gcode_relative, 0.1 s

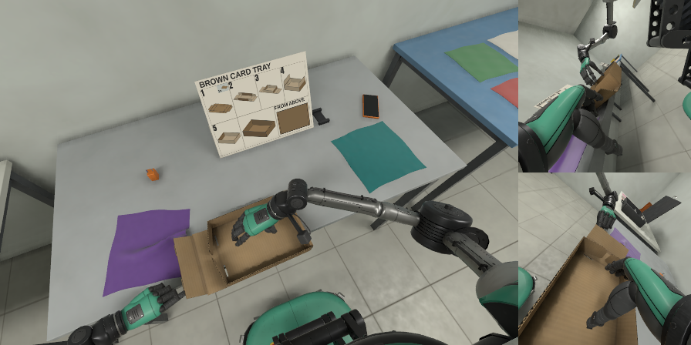R 411 74 873, 0 10 -100, 4 99 9, 96, tips 15 -13 123, 21 106 124, 4 106 125, -13 106 122, -28 101 104. L 338 352 814, 21 -55 -81, -8 82 -57, 70, tips 15 12 123, 15 -102 125, 6 -44 74, -10 -40 66, -21 -39 59. Base. Camera 201 111 1601, 49 -15 -86, -34 -94 -4

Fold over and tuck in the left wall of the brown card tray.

T1 G91 G1 X-0.8 Y5.8 Z4.1 A1.3 B-0.5 C0.6 S96.0
T2 G91 G1 X0.0 Y0.0 Z0.0 A0.0 B0.0 C0.0 S71.5
